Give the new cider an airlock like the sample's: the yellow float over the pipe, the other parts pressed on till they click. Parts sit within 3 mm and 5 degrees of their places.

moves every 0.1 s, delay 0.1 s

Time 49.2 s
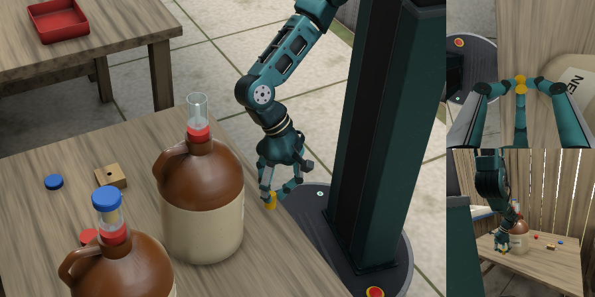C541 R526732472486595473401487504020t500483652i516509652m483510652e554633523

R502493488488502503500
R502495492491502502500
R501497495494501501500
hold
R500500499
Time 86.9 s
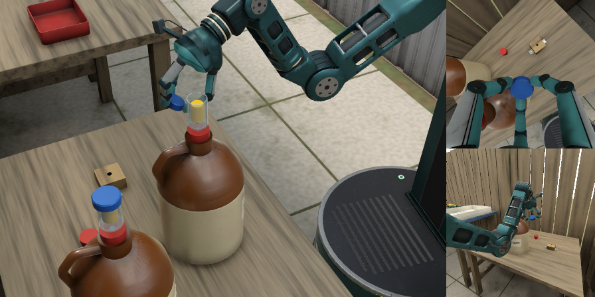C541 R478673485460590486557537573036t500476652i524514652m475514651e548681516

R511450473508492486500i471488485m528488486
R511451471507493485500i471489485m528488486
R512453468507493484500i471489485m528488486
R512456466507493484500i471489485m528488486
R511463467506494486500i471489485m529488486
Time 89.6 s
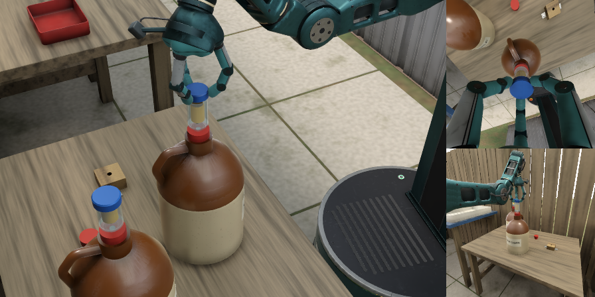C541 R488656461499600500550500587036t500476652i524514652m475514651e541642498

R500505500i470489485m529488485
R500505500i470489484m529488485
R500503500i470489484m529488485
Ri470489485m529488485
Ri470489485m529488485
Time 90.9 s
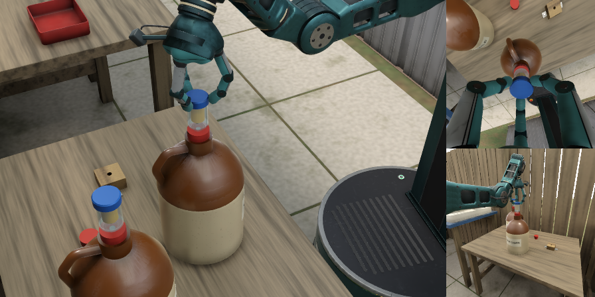C541 R488658461499600500550500587040t500474652i525515652m474515652e541645499

Rt500498500i501501500m499501499
Rt500498500i502501500m498501500
Rm499501500
Rt500497500
Rt500497500
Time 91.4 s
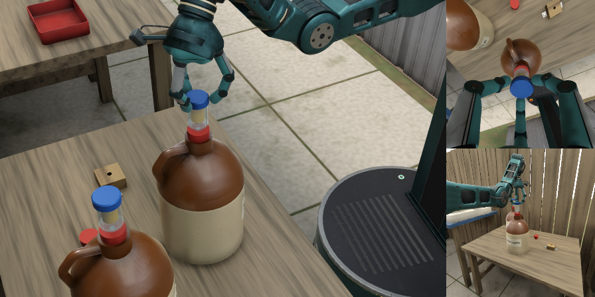C541 R488658461499600500550500587046t500469652i528516652m472516652e541645499

hold
R500497500t500498500
R500494500t500502500i498499500m501499500
R501491501t500508500i493496500m506497500
R501490501t500511500i490494500m509495500
R501491501t500510500i490494500m509495500
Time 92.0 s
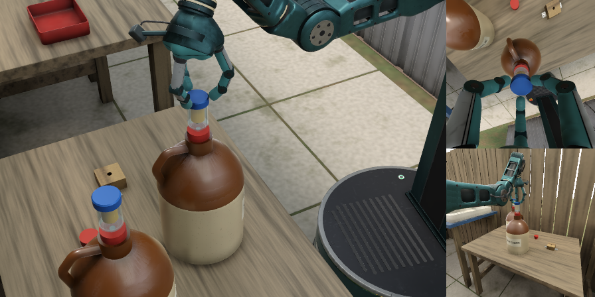C541 R488655462499600500550500587035t500476652i522513653m476514652e541642498

R501494501t500504500i495497500m504498500
R501498501t500503500i497498500m504498500
Rt500501500i498499499m501499500
Rt500506498i492495496m507496497
Rt500503500i498499500m503498500
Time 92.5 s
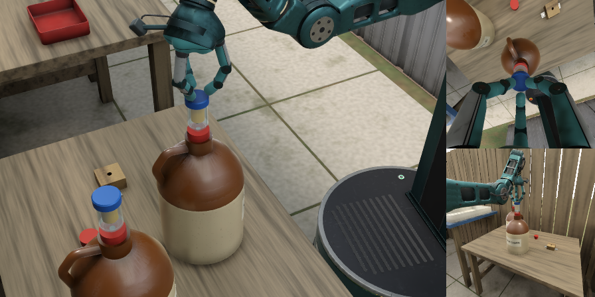C541 R489654462499600500550500587016t500484651i513507651m485509651e541641499

Rt500504501i498499501m503498501
Rt500502501i499500502
Rt500504501i497498501m503498501
Rt500505500i496498500m504498500
Rt500505500i495497500m505497500
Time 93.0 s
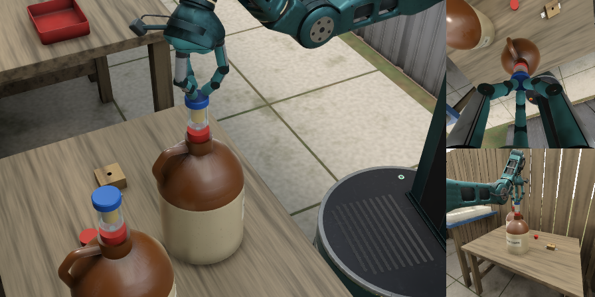C541 R489654462499600500550500587009t500488653i511506653m487507653e541641499

Rt500506500i495497500m505497500
Rt500505500i495497500m505497500
Rt500504500i496497500m505497500
R500501500t500504498i495497497m504498498
R500503500t500506497i493496496m506496496
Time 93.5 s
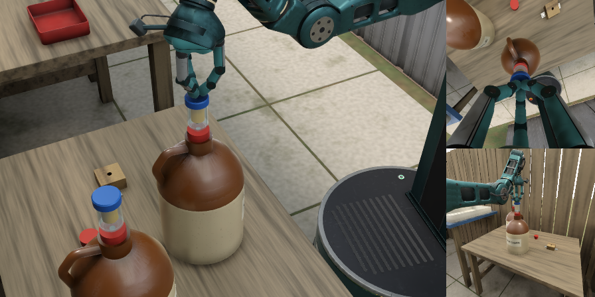C541 R489654462499600500550500587000t500493654i507504654m492504654e541642499

R500504500i493496496
R500504500t500506497
R500504500t500508496i491495495m508495496
Rt500514493i483490490m516491491
Rt500519489i477487484m522487485
hold
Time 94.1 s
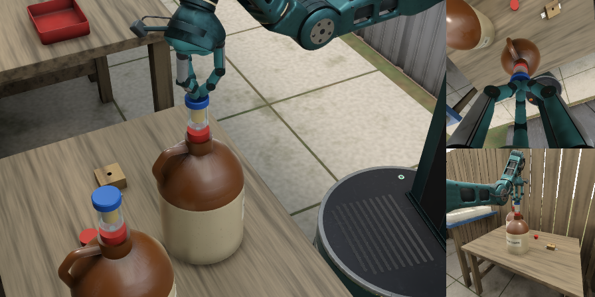C541 R488655462499600500550501587000t500494653i506503653m494503653e541643499

hold
R500506499
R500508499
R500511499
R500513499
R500515499
R500517499
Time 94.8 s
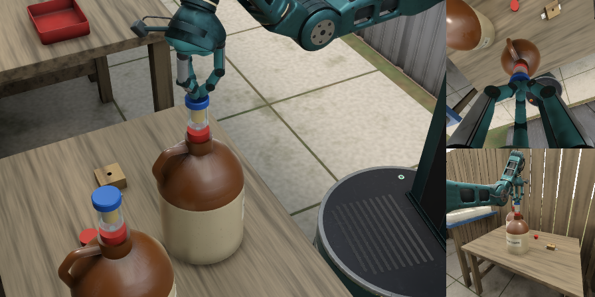C541 R489655462498600499550502587000t500494653i506503653m494503653e541644499

R500518499
hold
hold
R500513499
R500507499
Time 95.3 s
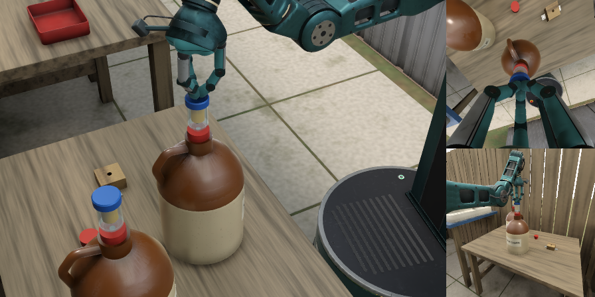C541 R489655462497600499550502587000t500494653i506503653m494503653e541644499

R500502499
R500497499m520488485
R500493499t500507494i489494491m510494491
R501490499t500486499i509505498m490506498
R506486495497498504500t500477499i524514499m476514500
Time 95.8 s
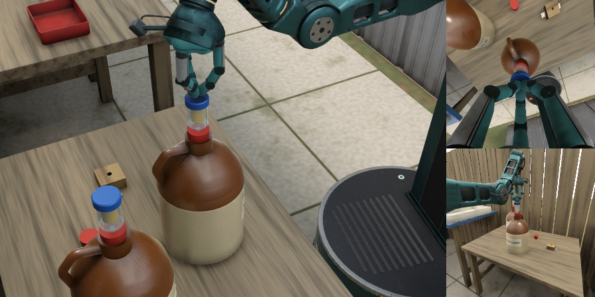C541 R489652462499600500550501587005t500488651i509505651m491505650e541641498

R512482490494496508500t500473501i525514501m476514502
R519479484492495511500t500481501
R524478479491494512500
R527478475490493513500t500497500
R527480475490493514500
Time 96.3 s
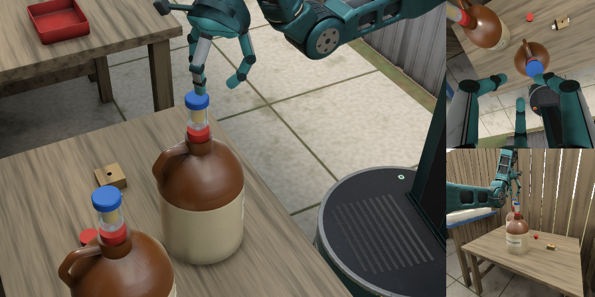C541 R498642453481597485539521589055t500464653i531518652m469518653e544647494

R527481475490494514500
R527481476490494513500
R523483479491494511500
R519486483492495510500
R513492488495497507500
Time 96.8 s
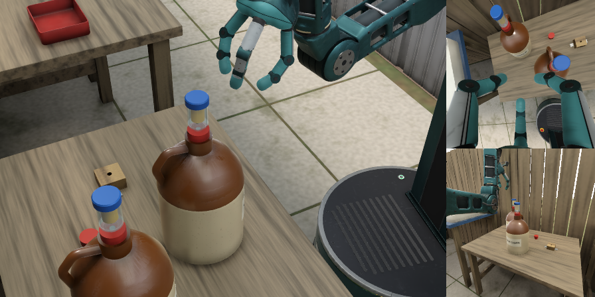C541 R510633441463587467523543587055t500464653i531518653m469518653e550654487

R507495492497498504500
R503498496
hold
R500500501500500500500
hold
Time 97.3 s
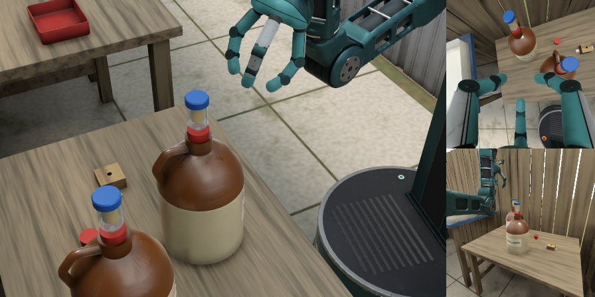C541 R512632439460584464520546586055t500464653i531518653m469518653e551655485

hold
hold
hold
hold
hold
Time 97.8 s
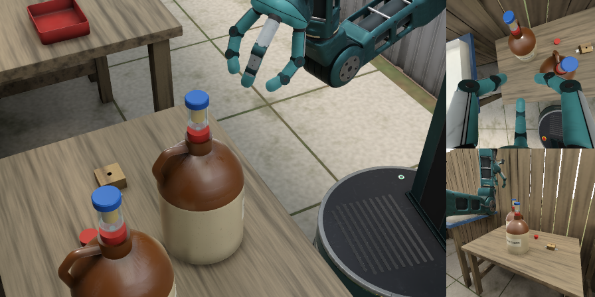C541 R512632439460584464520546586055t500464653i531518653m469518653e551655485

done
